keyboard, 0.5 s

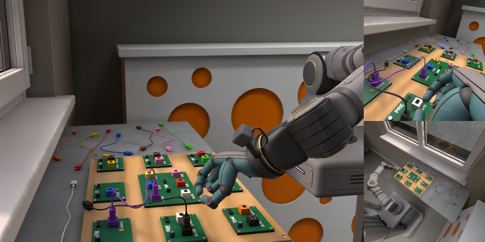R 26 257 583, -59 80 -9, -25 -7 97, 7, tips 15 25 90, 15 53 91, 6 37 61. Base. Camera 1133, 0 22 98, 100 1 0

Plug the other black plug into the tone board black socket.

> r33 z5 thumb -1 -3 0 index -1 3 0
